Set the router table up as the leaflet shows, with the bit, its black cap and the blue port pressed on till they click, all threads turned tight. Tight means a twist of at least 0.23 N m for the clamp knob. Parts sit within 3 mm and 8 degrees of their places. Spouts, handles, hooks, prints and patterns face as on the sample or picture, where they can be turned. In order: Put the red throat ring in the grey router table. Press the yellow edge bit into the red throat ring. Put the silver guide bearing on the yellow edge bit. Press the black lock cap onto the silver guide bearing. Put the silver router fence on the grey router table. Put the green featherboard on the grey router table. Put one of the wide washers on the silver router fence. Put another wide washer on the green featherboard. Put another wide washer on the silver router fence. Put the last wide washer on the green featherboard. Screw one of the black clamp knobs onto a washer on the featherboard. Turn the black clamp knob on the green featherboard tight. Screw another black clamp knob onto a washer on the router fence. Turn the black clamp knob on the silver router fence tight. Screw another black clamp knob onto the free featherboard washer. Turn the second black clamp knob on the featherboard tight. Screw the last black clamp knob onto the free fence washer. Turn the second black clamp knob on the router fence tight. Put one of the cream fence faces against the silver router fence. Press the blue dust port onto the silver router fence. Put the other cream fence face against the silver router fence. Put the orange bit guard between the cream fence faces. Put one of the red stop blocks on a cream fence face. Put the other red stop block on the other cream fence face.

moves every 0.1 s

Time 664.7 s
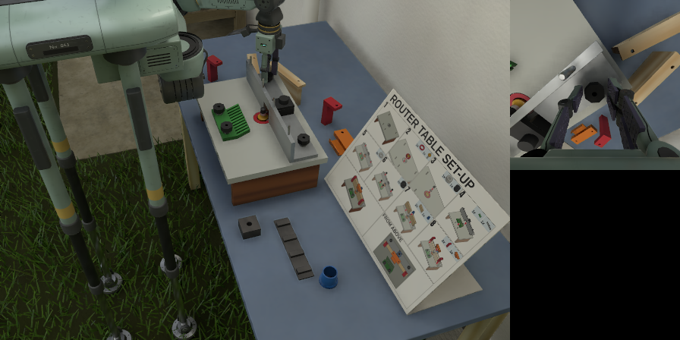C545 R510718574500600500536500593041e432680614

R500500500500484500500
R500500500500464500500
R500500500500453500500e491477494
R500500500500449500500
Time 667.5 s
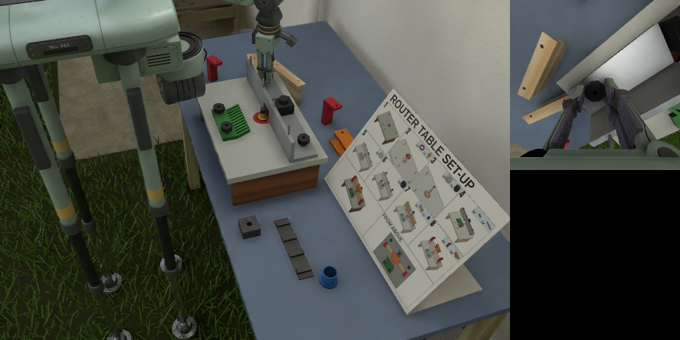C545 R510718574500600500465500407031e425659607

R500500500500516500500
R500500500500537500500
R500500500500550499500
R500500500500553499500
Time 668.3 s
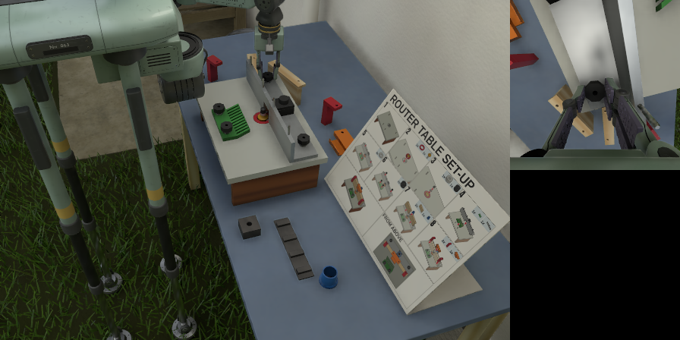C545 R510718574500600500400500500031e429672612

R499500500500531500500e497494498
R499500500500523500500
R499500500500519500500
R499500500500519500500
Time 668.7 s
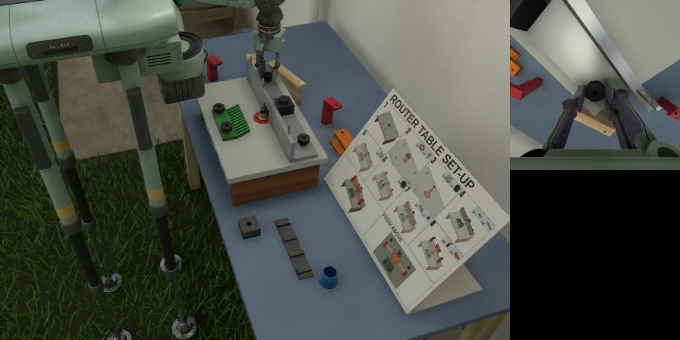C545 R510718574500600500409500541031e429672612

R499500500500519500500e499501500
R499500500500518500500e495491497
R499500500500519500500e495493498
R499500500500519500500
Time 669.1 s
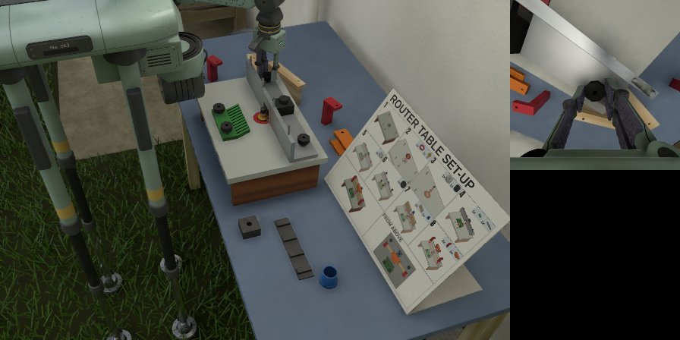C545 R510718574500600500423500564031e429671611

R499500500500516500500
R498500500500512500500
R498500500500509500500
R500500500500500500500
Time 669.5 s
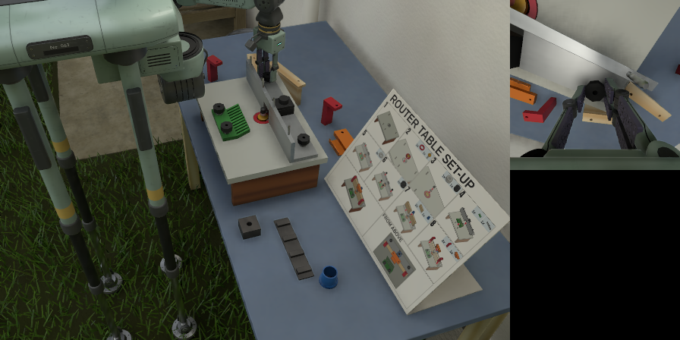C545 R510718574501600500433500574031e429673612

hold
hold
hold
hold
R499500500500498500511
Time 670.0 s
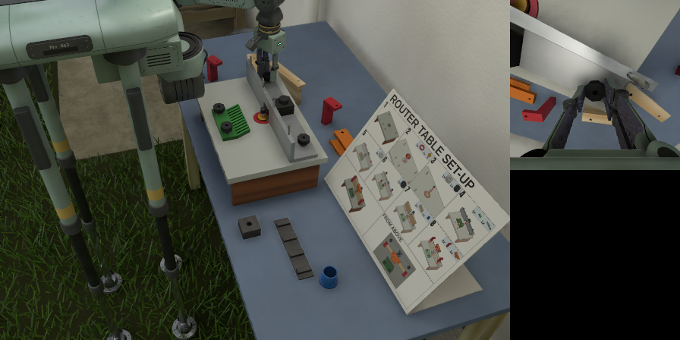C545 R510718574501600500431500573031e430673612

hold
hold
hold
hold
hold
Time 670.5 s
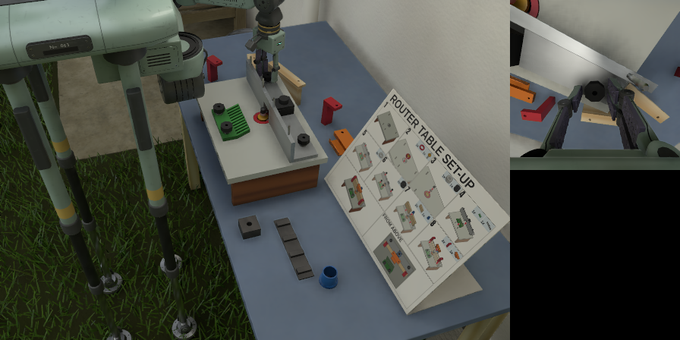C545 R510718574501600500430500572042e429673612

R500495500
R500489500
R500479500e497476493
R500471500e495466489
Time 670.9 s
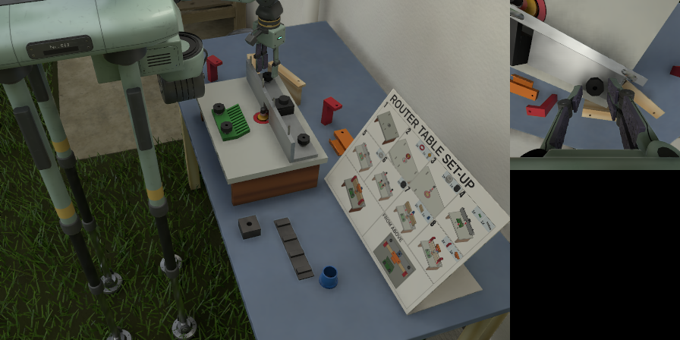C545 R510711574500600500430500572042e429669611

R500461500e499470490
R502456501500500500506e504477493
R508460508500495500500e508479494
R516468515500488500500e511479494
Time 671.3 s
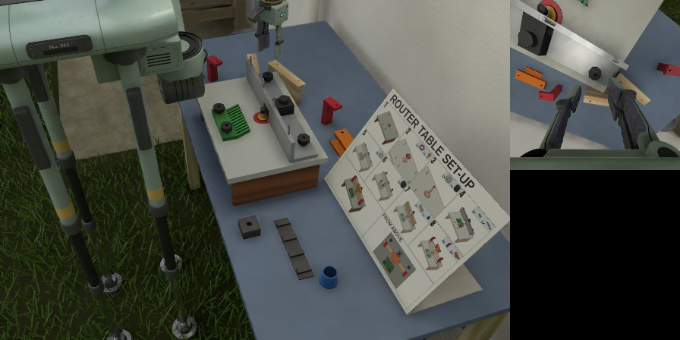C545 R512694577501600500427500568048e429658607

R521482521499484501500e514483496
R523494523499483501500e517494501
R524499523500482500500e520504506
R524501523501482499500e520506506
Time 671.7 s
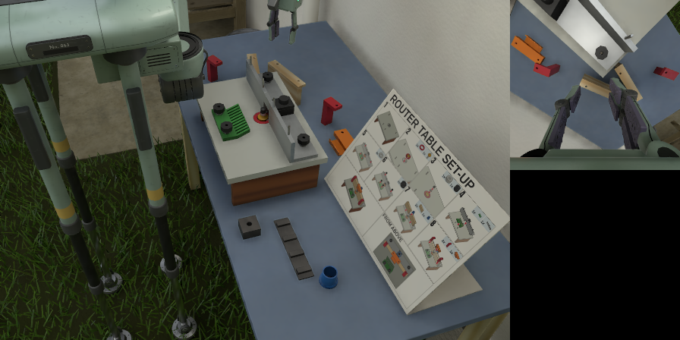C545 R521691585500600499414500550048e437654607

R524501523501482499500
R522501522501484500500
R520501520501485500500
R518501517500486500500
